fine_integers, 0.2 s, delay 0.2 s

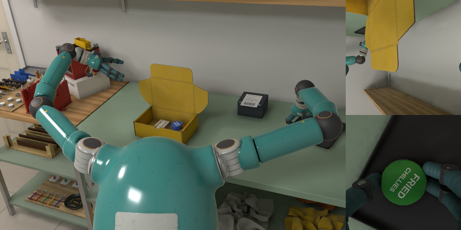R 542 -543 24, 35 -8 -94, -3 -100 7, 47, tips 0 -33 146, 12 30 147, -12 32 147. L 620 240 271, 22 -86 -46, 98 20 9, 126, tips 0 75 145, 12 -74 146, -12 -73 146. Base. Camera -953 -219 942, 86 13 -49, 11 -99 -7
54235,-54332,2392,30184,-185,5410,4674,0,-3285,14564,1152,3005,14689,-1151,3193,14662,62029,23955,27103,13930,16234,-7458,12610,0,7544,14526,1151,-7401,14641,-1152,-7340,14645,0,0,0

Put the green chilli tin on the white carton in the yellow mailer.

54227,-54295,3351,30174,-184,5404,2949,0,-2060,14263,1152,2195,14474,-1151,2254,14467,62007,23980,27114,13930,16234,-7459,12610,0,7532,14532,1152,-7427,14613,-1152,-7377,14631,3,-18,2
